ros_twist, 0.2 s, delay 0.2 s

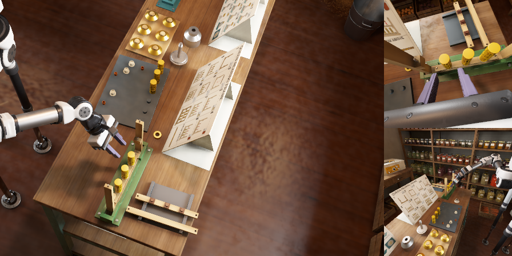R 710 -98 941, 57 0 -82, -1 -100 0, 41. Base. Camera 1015 -739 2404, -6 49 -87, 94 32 12

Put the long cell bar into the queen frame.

twist: {linear: {x: 0.139, y: -0.073, z: 0.032}, angular: {x: 0.02, y: 0.15, z: 0.04}}
gripper: {position: 0.041}
cmd_vel: {linear: {x: 0.000, y: 0.000}, angular: {z: 0.00}}
